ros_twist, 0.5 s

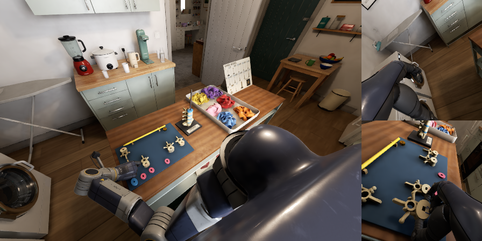R 476 -25 893, 29 -4 -96, -16 -99 0, 23, tips 16 20 107, 16 74 107, 6 43 65, -10 40 58, -21 40 53. L 494 349 1273, 0 0 -100, -100 0 0, 96, tips 15 12 123, 21 -106 124, 4 -106 125, -13 -107 122, -28 -104 102. Base. Head -40 45. Camera 94 -51 1537, 54 -46 -70, -64 -76 0

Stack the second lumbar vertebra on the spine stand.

right_twist: {linear: {x: 0.010, y: -0.165, z: 0.154}, angular: {x: 0.01, y: 0.00, z: 0.04}}
right_gripper: {position: 0.009}
right_thumb: {thumb_x: 0.000, thumb_y: 0.000, thumb_z: 0.000}
right_index: {index_x: 0.000, index_y: 0.000, index_z: 0.000}
right_middle: {middle_x: 0.000, middle_y: 0.003, middle_z: -0.005}
right_ring: {ring_x: 0.000, ring_y: 0.002, ring_z: -0.002}
right_little: {little_x: -0.001, little_y: 0.002, little_z: -0.002}
left_twist: {linear: {x: 0.000, y: -0.001, z: 0.000}, angular: {x: 0.00, y: 0.00, z: 0.00}}
left_gripper: {position: 0.096}
left_thumb: {thumb_x: 0.000, thumb_y: 0.000, thumb_z: 0.000}
left_index: {index_x: 0.000, index_y: 0.000, index_z: 0.000}
left_middle: {middle_x: 0.000, middle_y: 0.000, middle_z: 0.000}
left_ring: {ring_x: 0.000, ring_y: 0.000, ring_z: 0.000}
left_little: {little_x: 0.000, little_y: 0.000, little_z: 0.000}
cmd_vel: {linear: {x: 0.000, y: 0.000}, angular: {z: 0.000}}
head: {pan: 0.00, tilt: 0.00}
